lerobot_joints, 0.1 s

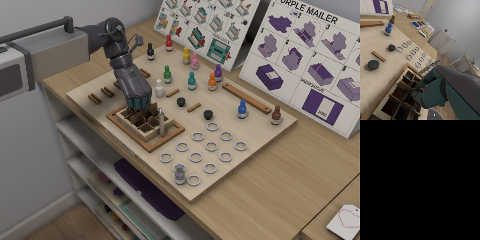R joints -26 81 149 -33 -89 104, 645 176 86, -3 5 -100, 25 -97 -6, 0, tips 22 42 122, 22 58 122, 5 29 74, -9 31 82, -18 33 72. Torso joints 696. Base. Camera 372 -724 868, 30 68 -67, 91 -42 -3
{"j1.pos": -25.6, "j2.pos": 80.6, "j3.pos": 149.3, "j4.pos": -32.8, "j5.pos": -89.2, "j6.pos": 103.9, "grip.pos": 0, "thumb_x.pos": 21.5, "thumb_y.pos": 42.5, "thumb_z.pos": 121.9, "index_x.pos": 22.3, "index_y.pos": 57.6, "index_z.pos": 121.8, "middle_x.pos": 5.1, "middle_y.pos": 28.8, "middle_z.pos": 74.2, "ring_x.pos": -8.8, "ring_y.pos": 31.1, "ring_z.pos": 81.6, "little_x.pos": -18.2, "little_y.pos": 33.1, "little_z.pos": 72.2, "t1.pos": 695.9, "forward.pos": 0.0, "left.pos": 0.0, "turn_left.pos": 0.0}

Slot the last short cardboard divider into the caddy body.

{"j1.pos": -25.6, "j2.pos": 80.3, "j3.pos": 149.2, "j4.pos": -32.8, "j5.pos": -89.0, "j6.pos": 104.1, "grip.pos": 0, "thumb_x.pos": 21.8, "thumb_y.pos": 45.2, "thumb_z.pos": 121.0, "index_x.pos": 21.9, "index_y.pos": 54.9, "index_z.pos": 121.6, "middle_x.pos": 5.1, "middle_y.pos": 28.6, "middle_z.pos": 74.9, "ring_x.pos": -9.0, "ring_y.pos": 31.2, "ring_z.pos": 81.3, "little_x.pos": -18.3, "little_y.pos": 33.1, "little_z.pos": 72.4, "t1.pos": 695.9, "forward.pos": 0.0, "left.pos": 0.0, "turn_left.pos": 0.0}
